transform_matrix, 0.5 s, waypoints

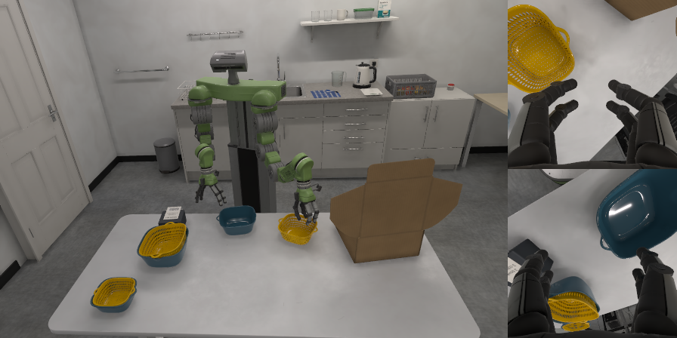R 409 36 168, 18 11 -98, 0 99 12, 126, tips 18 -74 147, 18 74 147, -18 74 147, -18 -74 147. L 417 549 202, 16 14 -98, 55 81 21, 45, tips 19 31 147, 18 -30 147, -18 -30 146, -18 31 146. Base. Camera 1558 924 1102, -77 -42 -47, -45 89 -6
right matrix: -0.984 0.000 0.177 0.409 0.021 0.993 0.114 0.036 -0.175 0.116 -0.978 0.168; gripper: 0.126; thumb: 0.018 -0.074 0.147; index: 0.018 0.074 0.147; middle: -0.018 0.074 0.147; ring: -0.018 -0.074 0.147
left matrix: -0.819 0.552 0.159 0.417 0.572 0.808 0.141 0.549 -0.051 0.206 -0.977 0.202; gripper: 0.045; thumb: 0.019 0.031 0.147; index: 0.018 -0.030 0.147; middle: -0.018 -0.030 0.146; ring: -0.018 0.031 0.146
base: 0.000 0.000 0.000

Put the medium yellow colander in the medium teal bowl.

right matrix: -0.985 0.001 0.171 0.414 0.021 0.993 0.118 0.034 -0.170 0.120 -0.978 0.165
left matrix: -0.819 0.553 0.152 0.422 0.572 0.808 0.145 0.548 -0.042 0.205 -0.978 0.201; gripper: 0.046; index: 0.018 -0.031 0.147
base: -0.032 0.050 0.150
